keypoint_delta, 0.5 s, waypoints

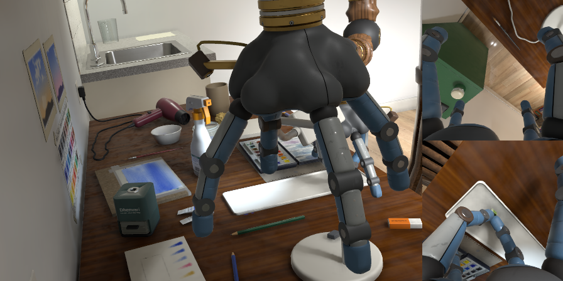R 256 494 1035, 0 100 0, -96 0 -29, 0, tips 0 -11 178, 131 0 169, 0 7 177, -133 0 168. L 69 238 447, 0 100 0, -23 0 97, 195, tips 0 110 179, 110 0 179, 0 -110 179, -110 0 179. Base. Camera 526, -4 34 94, 99 12 0

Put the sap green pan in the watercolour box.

R469472570500501500500501501t500510494i488500507m500485490r502500501 L500499501501500500501500500 B500500500
